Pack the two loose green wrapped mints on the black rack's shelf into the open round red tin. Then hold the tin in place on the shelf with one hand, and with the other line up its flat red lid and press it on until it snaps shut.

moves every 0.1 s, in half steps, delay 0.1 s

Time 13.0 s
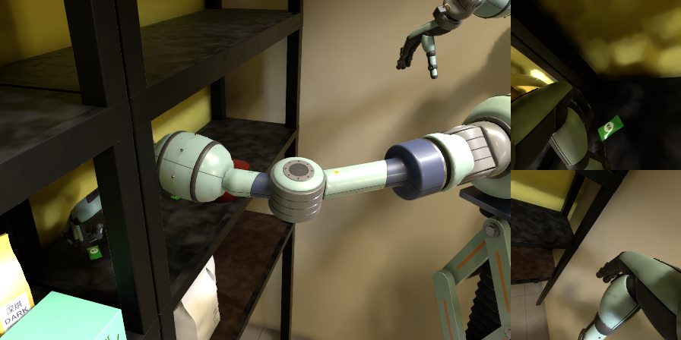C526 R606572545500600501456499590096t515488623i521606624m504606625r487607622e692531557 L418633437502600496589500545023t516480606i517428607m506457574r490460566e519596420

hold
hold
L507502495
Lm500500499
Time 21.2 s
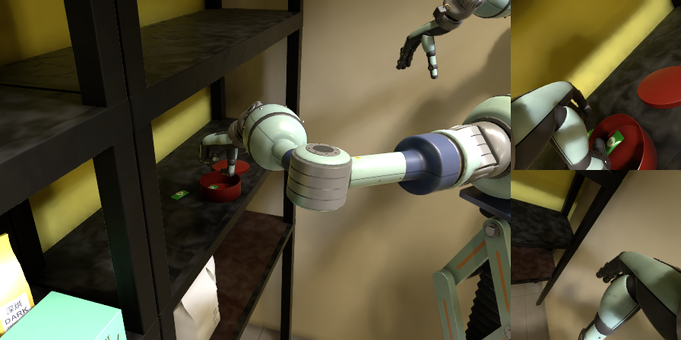C526 R606572545500600501456499590096t515488623i521606624m504606625r487607622e692531557 L473625504477597506580522445021t517478607i517429608m506456570r490459562e526582405

Lm500501503r500500502
L499498496500500500500
L485496492496502497500m500500501r500500501
L466496485490504496500
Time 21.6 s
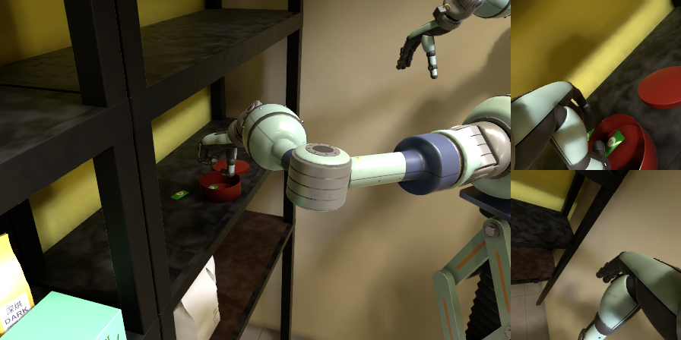C526 R606572545500600501456499590096t515488623i521606624m504606625r487607622e692531557 L472625504477597505580522445023t516480607i517427607m506457574r490460566e526582405

L443504479483506493500
L429512475479506493500
L427524474479506491500
L435532476481506493500
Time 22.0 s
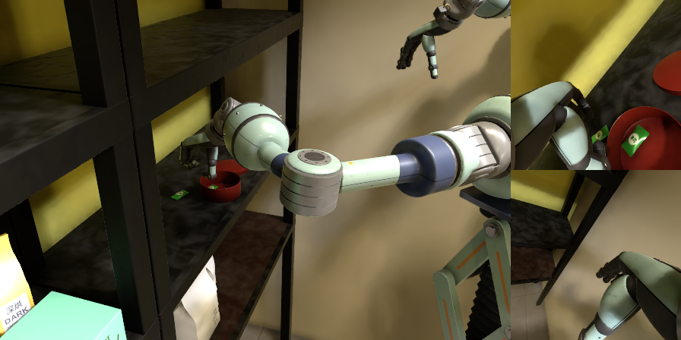C526 R606572545500600501456499590096t515488623i521606624m504606625r487607622e692531557 L460626500482598494579510439023t516480607i517427607m506457574r490460566e523587409

L451532480485506496500
L466524483488504496500
L484514487
hold
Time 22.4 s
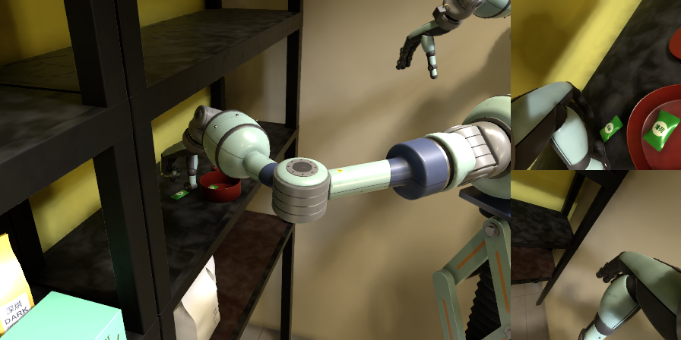C526 R606572545500600501456499590096t515488623i521606624m504606625r487607622e692531557 L450633497487598484577500436023t516480607i517427607m506457574r490460566e520594416

L501500494500500502500
hold
hold
L500508500502498502500
L499520506502494502500
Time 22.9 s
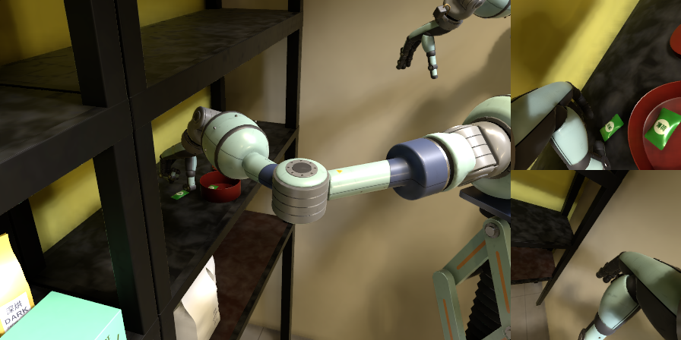C526 R606572545500600501456499590096t515488623i521606624m504606625r487607622e692531557 L450633497487598484577500436023t516480607i517427607m506457574r490460566e520594416

L499528508502492502500
L499528506502492502500
L499526504502494502500
L500524500502496502500
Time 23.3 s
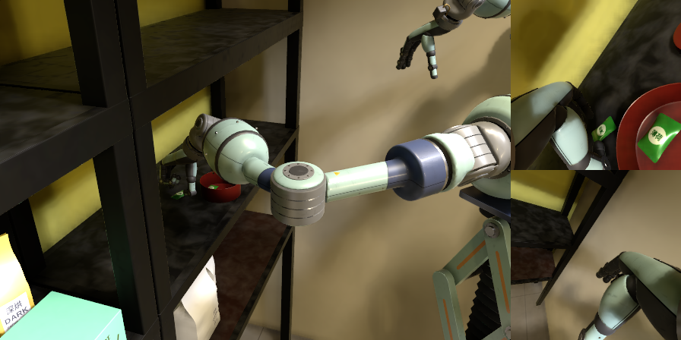C526 R606572545500600501456499590096t515488623i521606624m504606625r487607622e692531557 L449639499486598484580502441023t516480607i517427607m506457574r490460566e519597419

L501522496
L503516496
L503508496
hold
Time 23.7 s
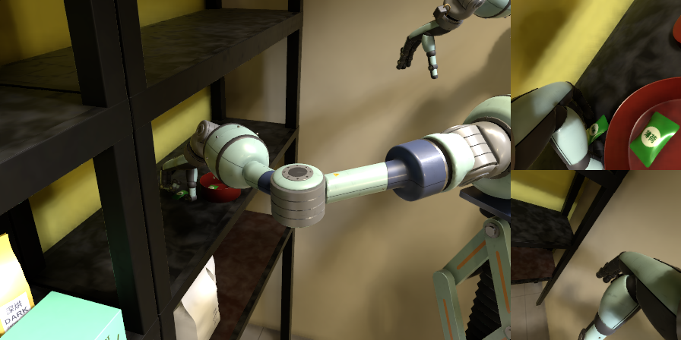C526 R607572545500600501456499590096t515488623i521606624m504606625r487607622e692531557 L449642499485598485581503441023t516479606i517426607m506457574r490460566e519598419

hold
Lt501498500i500501500
Lt501495500i500504501
hold
Li500504501
Li501504501
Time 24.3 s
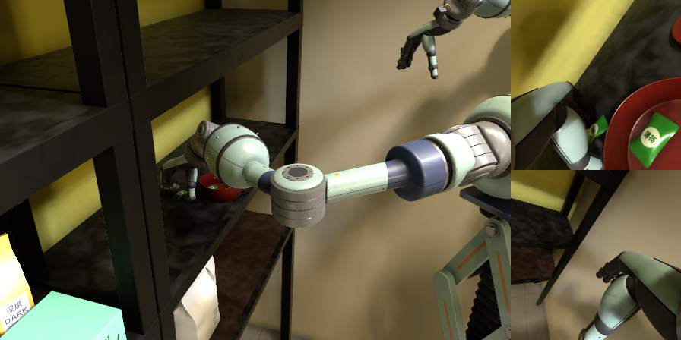C526 R607572545500600501456499590096t515488623i521606624m504606625r487607622e692531557 L449642500485598485581503441018t516476606i517429607m506457574r490460566e519598419

Li501505500
Lt501498500
Li500504501
Lt501497501i500504501
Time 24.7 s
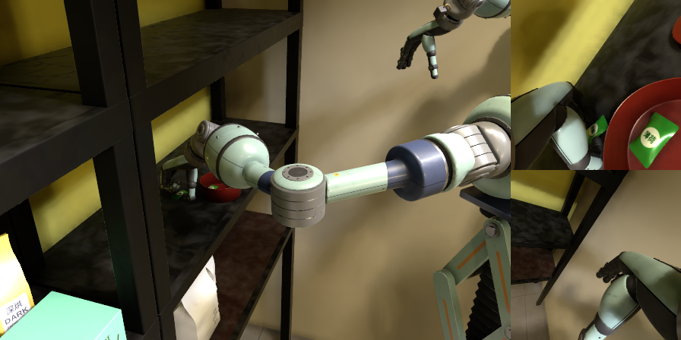C526 R607572545500600501456499590096t515488623i521606624m504606625r487607622e692531557 L449642500485598485581503441013t517474606i518434607m506457574r490460566e519598419

Lt501497501i500504501
Lt501497501i501504501
Lt500501500i500500501
Lt500499499i500502499m500500499r500500499
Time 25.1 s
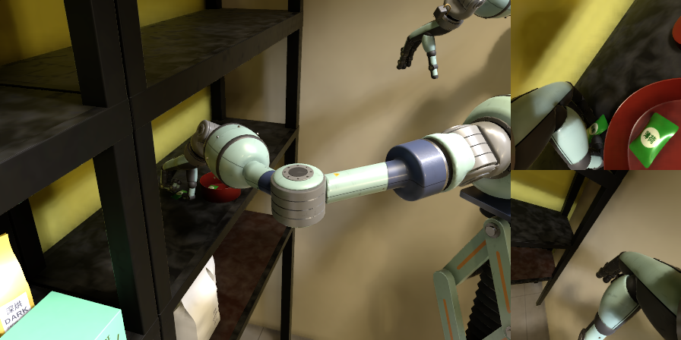C526 R607572545500600501456499590096t515488623i521606624m504606625r487607622e692531557 L449642500485598485581503441010t517472607i518437608m506457574r490460566e519598419

Lt500497498i500503498m500500497r500500497
L501504494t501496499
L501486494m500500497r500500497
L503464494m500500497r500500497
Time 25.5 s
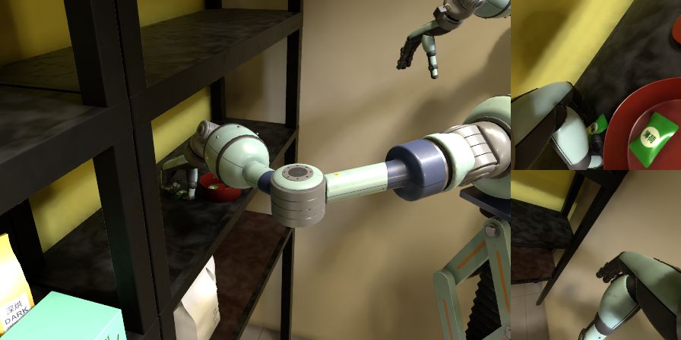C526 R607572545500600501456499590096t515488623i521606624m504606625r487607622e692531557 L449642500486598485581503441009t517471606i518437607m506456571r490460563e519598419

L505436497502500502500i501504499m500500497
L516420499i501505499m500500497r500500497
L546432501505500509500t499499499i500504499m500500497r500499498
L574456506508500515500i500503499
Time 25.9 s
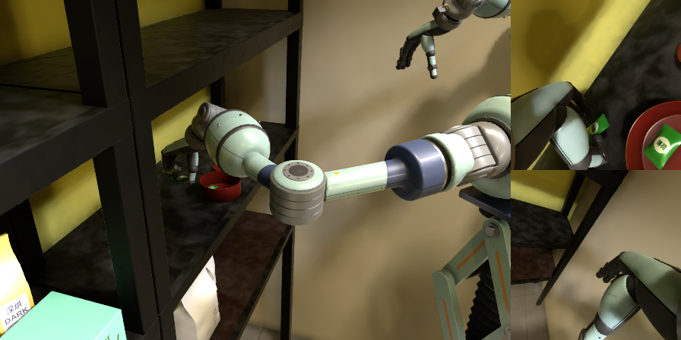C526 R606572545500600501456499590096t515488623i521606624m504606625r487607622e692531557 L453628501483598486581506441008t518470606i518437608m506456567r490460560e519595417

L588486508509500520500m500499500
L588502510509500518500m500500501r500500501
L572508507508502513500
L550506506507502509500i501504498
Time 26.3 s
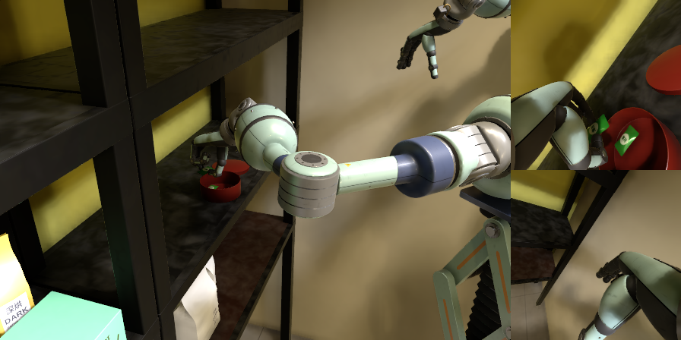C526 R607572545500600501456499590096t515488623i521606624m504606625r487607622e692531557 L470627503470595491579519441009t517470606i518437608m506456567r490459560e523587409

L526502500503500505500t500498499m500500499r500499499
Lt500499500i501503499
hold
L501500496i500503499m500500501r500500501
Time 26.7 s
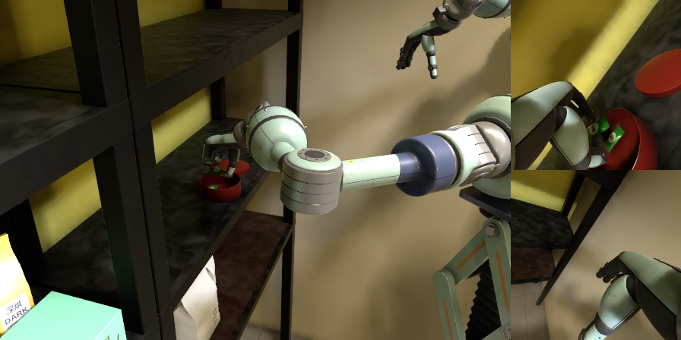C526 R606572545500600501456499590096t515488623i521606624m504606625r487607622e692531557 L473627504468595493578522442009t517470607i518437608m506456567r490458559e523586409

L503502496t500499499
L501512496
L501524494
L501532494
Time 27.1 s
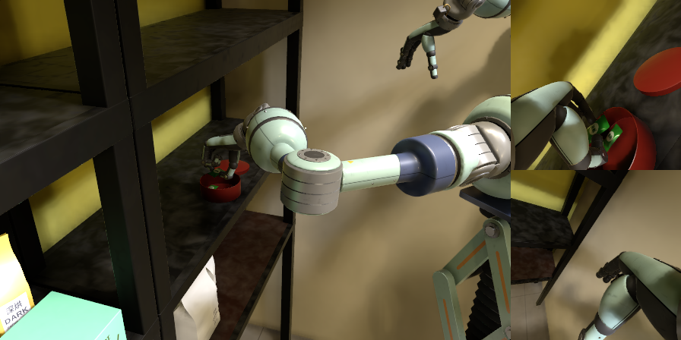C526 R607572545500600501456499590096t515488623i521606624m504606625r487607622e692531557 L473629504469595492578521442009t517470607i518437608m506456568r490458560e523586409

L501534494
L501528496
L501520496
L501510496
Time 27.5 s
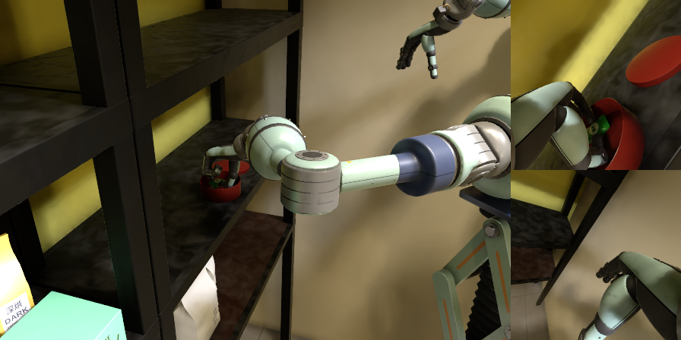C526 R606572545500600501456499590096t515488623i521606624m504606625r487607622e692531557 L472635504469595492578521442009t517470607i518437608m506456568r490458560e523586409

hold
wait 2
Li500502499
L503492496t500500501i500501500
L503476496t500501500i500499500
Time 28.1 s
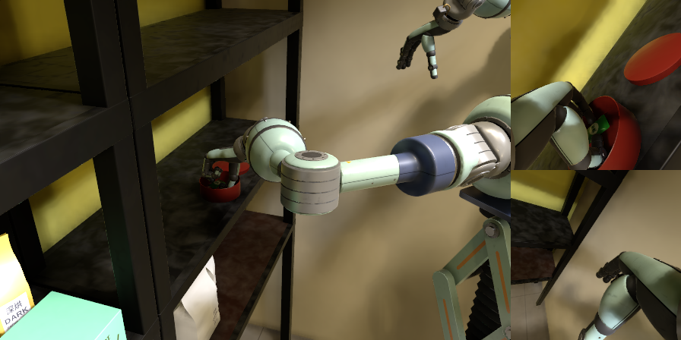C526 R606572545500600501456499590096t515488623i521606624m504606625r487607622e692531557 L472636504469595492578521442009t517470607i518437608m506456568r490458560e523587409

L497460491
L484454475501506492500t500501500i500498500
L466460458501512482500t500503500i500496500m500500502r500501502
L452480442502518474500t499506500i499493500m500500504r500501504e506498487
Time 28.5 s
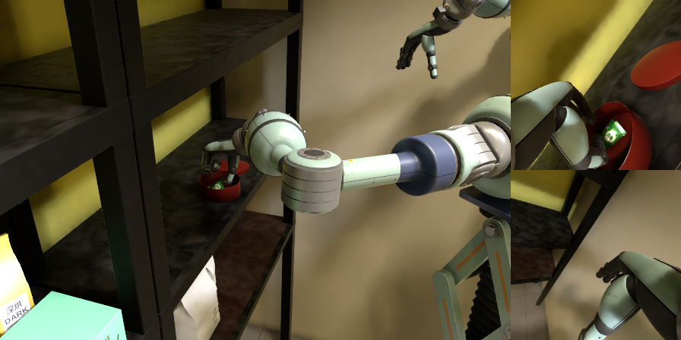C526 R606572545500600501456499590096t515488623i521606624m504606625r487607622e692531557 L471629502472596493578518440011t517472607i518436608m506456568r490458560e525582406

L451506438502520472500t499508500i499492500m500500505r500501504
L463534454504518476500m500500504r500501503
L482558475501514480500t500503500m500500503r500500502
L497556491500510488500
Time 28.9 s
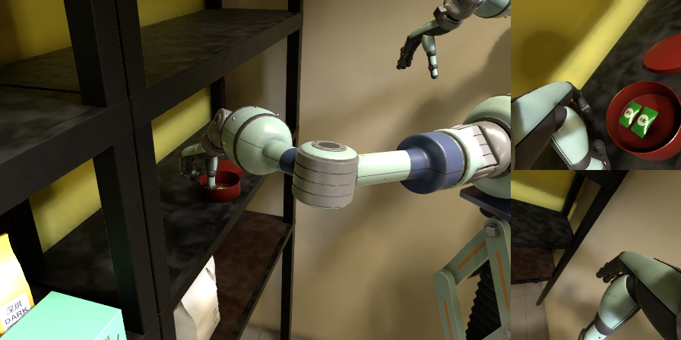C526 R606572545500600501456499590096t515488623i521606624m504606625r487607622e692531557 L462632492490599498572506430023t516480607i517427608m506456573r490460565e527580402

L504540499501506494500r500500501
L504520499
hold
hold
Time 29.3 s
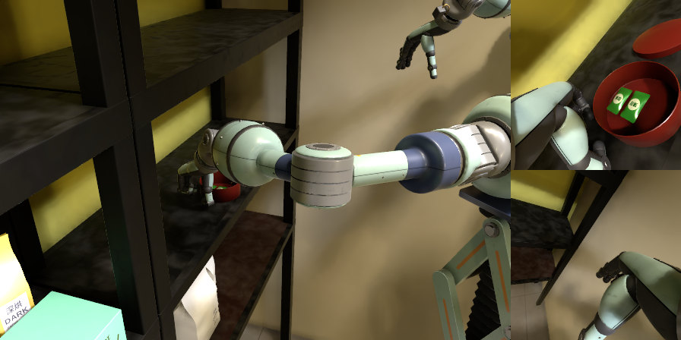C526 R606572545500600500456499590096t515488623i521606624m504606625r487607622e692531557 L462640492494600499569503428023t517480607i517427608m506456574r490460566e527581403

hold
L511500506
L520500513
L525498518
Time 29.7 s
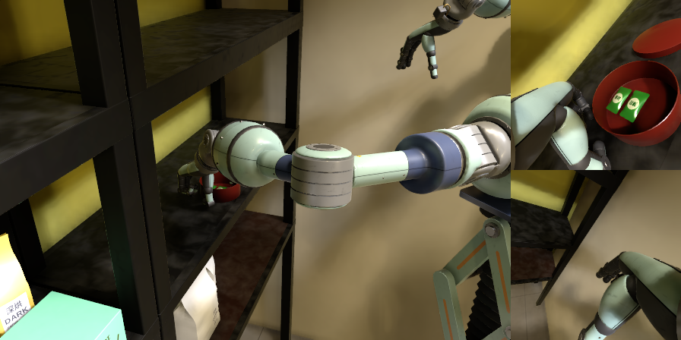C526 R606572545500600501456499590096t515488623i521606624m504606625r487607622e692531557 L464640493494600499569503428023t517480607i517427608m506456574r490460566e526581403

L525496520500500500500
L527498520
L525498518
L522498516
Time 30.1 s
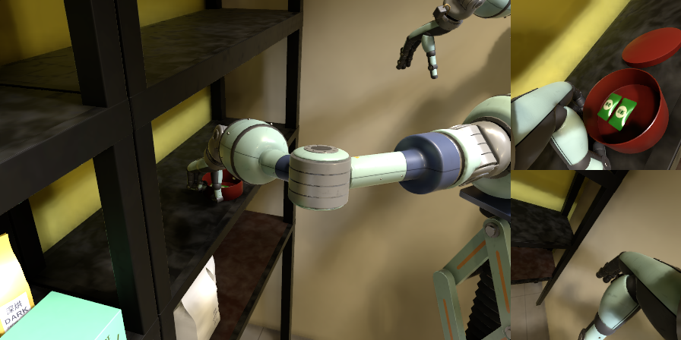C526 R606572545500600501456499590096t515488623i521606624m504606625r487607622e692531557 L468640497494600498569503428023t517480607i517427608m506456574r490460566e526582405

L518498513
hold
L506498499
hold
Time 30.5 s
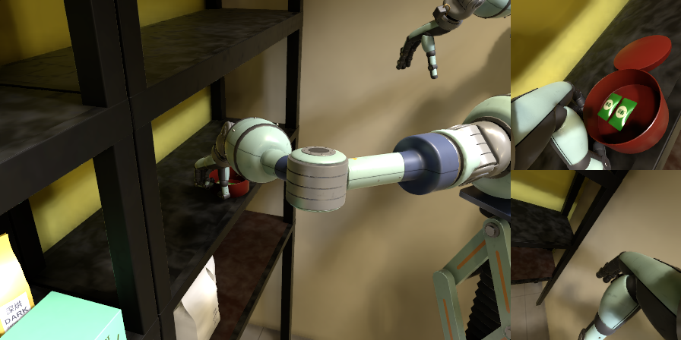C526 R606572545500600501456499590096t515488623i521606624m504606625r487607622e692531557 L471640500494600498569503428023t517480607i517427608m506456574r490460566e525583405

L501498496
L501496496t500501500i500499500
L499480496t499504500i499495500
L497460493t498508504i498492504
L495436493500498500500t499510509i499490509
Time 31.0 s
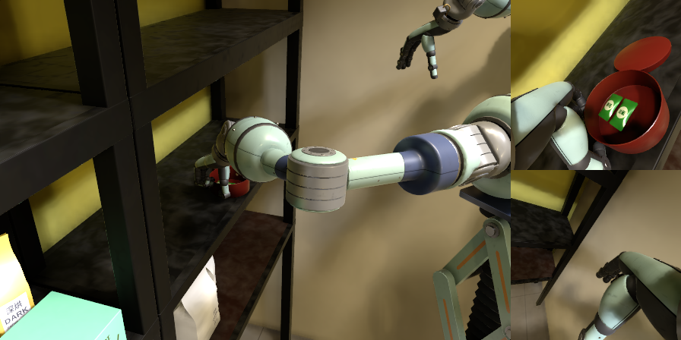C526 R606572545500600501456499590096t515488623i521606624m504606625r487607622e692531557 L471638500494600498569503428025t516481607i516426608m506456574r490460566e525583405

L496424499500494500500t499511514i499489514
L504438525500482500500t500510513i500490513
L512460551500470500500t501510509i500491508
L518484566500464500500t501511504i500490503
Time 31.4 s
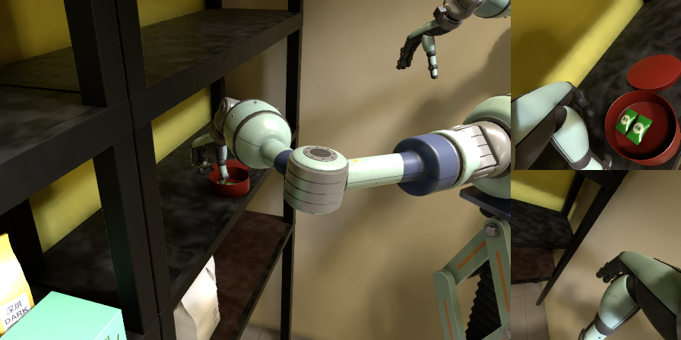C526 R607572545500600501456499590096t515488623i521606624m504606625r487607622e692531557 L471624503495600498575502434048t515496622i515409624m506456574r490460566e522589411

L517494570500462500500t502510501i500492501
L519500570502460500500t501510499i500490498
L522500568502460500500t499508498i501493498
L524502567500462500500
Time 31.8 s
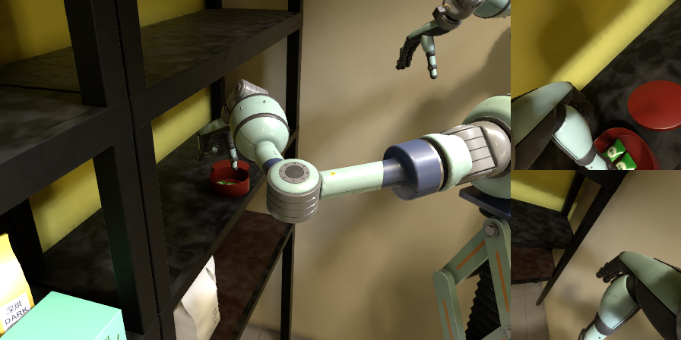C526 R606572545500600501456499590096t515488623i521606624m504606625r487607622e692531557 L474623517497600497589502454064t517507624i515399625m506456574r490460566e517600427

L524506569500464500500
L523518570500468502500
L520528566500472502500
L514532551500480500500
